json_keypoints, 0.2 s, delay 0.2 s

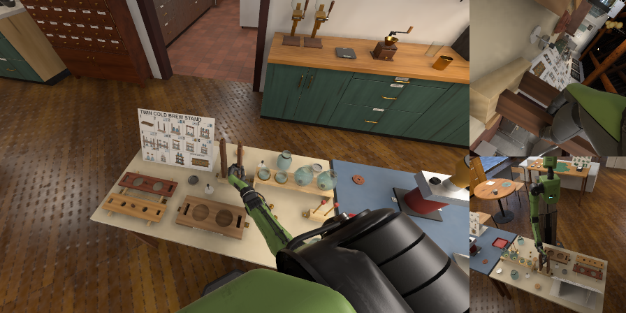R 563 -266 123, 79 -61 -7, 61 79 0, 11, tips 16 37 125, 22 63 127, 4 63 126, -10 40 66. Base. Head -25 52. Camera 118 -32 856, 56 -26 -79, -42 -91 0
{"arm": {"points": [468.6, -192.8, 131.9, 553.8, -278.2, 123.2, 572.6, -253.9, 123.3], "thumb": [16.0, 36.9, 125.3], "index": [21.7, 62.6, 127.0], "middle": [4.4, 62.6, 126.0], "ring": [-9.9, 40.5, 66.0]}, "base": [0.0, 0.0, 0.000], "head": [-0.437, 0.909]}

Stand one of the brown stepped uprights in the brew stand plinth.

{"arm": {"points": [468.5, -193.1, 145.4, 557.0, -274.3, 136.7, 569.3, -258.4, 136.7], "thumb": [16.2, 58.0, 117.6], "index": [21.1, 53.7, 124.6], "middle": [4.8, 51.8, 120.9], "ring": [-9.9, 40.5, 66.2]}}
